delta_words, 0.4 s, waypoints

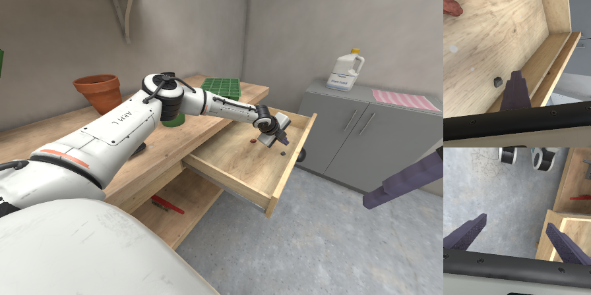R 310 241 99, -17 98 12, -80 -20 57, 128. L 289 403 538, 63 68 38, 58 -73 35, 0. Head 35 39. Camera 464, 0 63 78, 100 0 0

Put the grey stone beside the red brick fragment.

L left 8 near 6 tipnear 9 ccw 8 tipright 3 open 39
